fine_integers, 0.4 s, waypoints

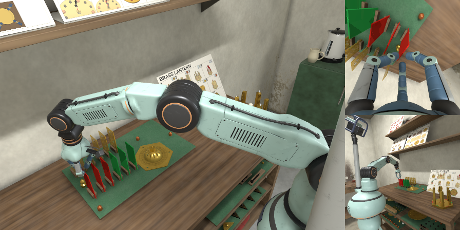R 619 376 961, 16 0 -99, -1 100 0, 17, tips 0 -17 147, 15 8 147, -14 8 146. Base. Camera -53 526 1587, 61 -55 -57, -69 -72 -5
61851,37628,96060,-195,29802,14,1745,0,-1713,14683,1451,809,14663,-1439,794,14635,0,0,0

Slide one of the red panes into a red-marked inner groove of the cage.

61708,37649,94862,-207,29851,-156,1051,0,-1113,14683,951,609,14663,-1039,594,14635,-25,17,3
